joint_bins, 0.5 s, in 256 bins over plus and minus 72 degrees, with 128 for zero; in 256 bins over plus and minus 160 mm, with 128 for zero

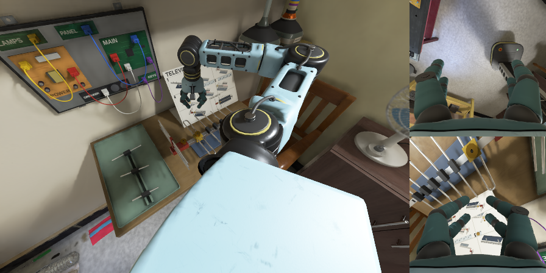R joints 78 110 -77 119 86 -86 -17, 329 -510 1015, 8 -13 -99, 89 46 2, 27, tips 19 -21 131, 19 22 131, -19 22 131, -19 -22 131. L joints -67 77 94 122 100 -115 110, 304 439 1112, 0 0 -100, 0 -100 0, 112, tips 19 66 131, 19 -66 131, -19 -66 131, -19 66 131. Torso joints 725. Base. Head -66 52. Camera 81 -69 1418, 25 -56 -79, -91 -41 0

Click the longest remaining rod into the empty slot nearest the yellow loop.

127 75 134 105 119 107 191 61 128 128 128 128 128 128 128 128 128 128 128 128 128 128 128 128 128 128 128 255 128 128 128 128 128 128 128 128 128 128 128 128 128 128 128 128 128 128
